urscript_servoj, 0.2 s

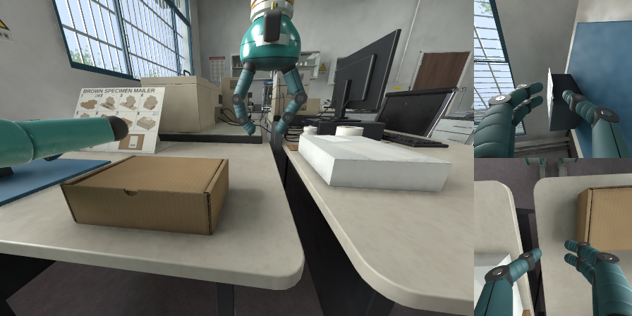R joints 114 40 -64 98 93 -101 -7, 473 -6 156, 1 -1 -100, -1 100 -1, 35, tips 0 -26 146, 12 26 147, -12 25 147. L joints 67 46 -15 50 -35 -106 93, 545 649 89, -27 95 -15, 3 -14 -99, 30, tips 0 24 146, 12 -23 147, -12 -23 147. Torso joints 372. Base. Head 7 18. Camera 186 11 187, 94 11 -31, 12 -99 0
servoj([1.9851, 0.7029, -1.1101, 1.7182, 1.6162, -1.7543, -0.1207]) # right
rq_move(184) # right
set_thumb([0.000, -0.026, 0.146]) # right
set_index([0.012, 0.026, 0.147]) # right
set_middle([-0.012, 0.025, 0.147]) # right
servoj([1.1769, 0.7955, -0.2591, 0.8700, -0.6045, -1.8416, 1.6222]) # left
rq_move(194) # left
set_thumb([0.000, 0.024, 0.146]) # left
set_index([0.012, -0.023, 0.147]) # left
set_middle([-0.012, -0.023, 0.147]) # left
set_torso([0.372])
set_base([0.000, 0.000, 0.0000])
set_head([0.1190, 0.3195])

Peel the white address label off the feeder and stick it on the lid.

rq_move(183) # right
set_thumb([0.000, -0.027, 0.146]) # right
set_index([0.012, 0.025, 0.146]) # right
servoj([1.1784, 0.7967, -0.2609, 0.8687, -0.6043, -1.8431, 1.6148]) # left
set_thumb([0.000, 0.024, 0.145]) # left
set_middle([-0.012, -0.024, 0.147]) # left
set_head([0.1184, 0.3181])
